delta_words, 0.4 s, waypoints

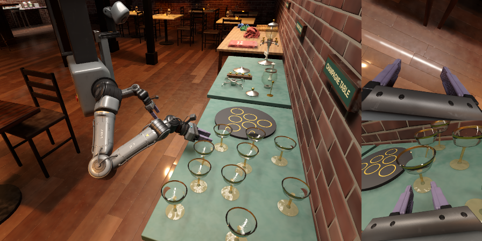R 129 644 869, 90 44 5, 6 0 -100, 42. L -216 919 1580, 49 87 -1, -7 2 -100, 94. Base. Camera 1450, -1 53 85, 100 1 0

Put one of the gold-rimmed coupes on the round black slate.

R right 74 down 36 away 4 tipaway 0 L down 1 B500500500
